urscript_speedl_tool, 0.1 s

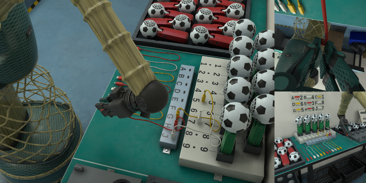R -138 746 644, -64 64 43, -53 4 -85, 11. Camera 889, -4 73 69, 100 5 0

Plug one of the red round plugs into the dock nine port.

speedl(in_tool([0.027, -0.024, -0.157, -0.06, 0.66, -0.14]), a=5)
rq_move(255)
